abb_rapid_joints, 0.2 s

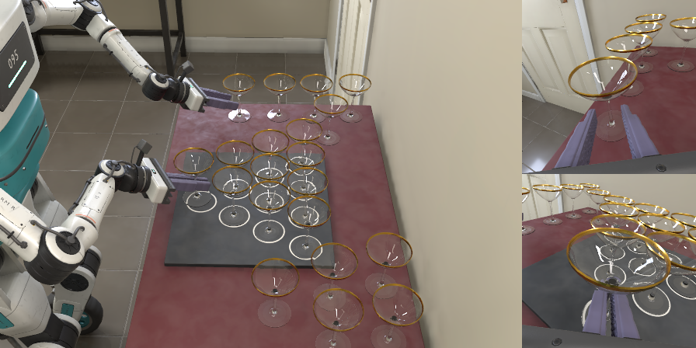R joints 47 17 -96 99 -17 -58 -96, 490 95 66, 77 44 -47, 50 -87 0, 7. L joints 29 66 -68 101 -14 -60 -72, 536 480 63, 76 44 -47, 50 -87 0, 40. Torso joints 376. Base. Camera 655 -996 1041, -1 76 -65, 100 2 0
T_ROB_R: MoveAbsJ [46.9,16.7,-96.0,98.9,-17.2,-57.8,-96.3], vmax, fine, tool0;
T_ROB_R: g_MoveTo 6.9;
T_ROB_L: MoveAbsJ [29.0,65.7,-67.8,101.4,-13.8,-59.8,-72.0], vmax, fine, tool0;
T_ROB_L: g_MoveTo 40.0;
Set_torso [376.0];
Set_base [0.0,0.0,0.0];

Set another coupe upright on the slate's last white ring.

T_ROB_R: MoveAbsJ [46.8,15.9,-96.6,95.7,-18.2,-55.6,-94.7], vmax, fine, tool0;
T_ROB_R: g_MoveTo 0.0;
T_ROB_L: MoveAbsJ [31.1,61.2,-67.7,90.8,-14.2,-53.4,-72.6], vmax, fine, tool0;
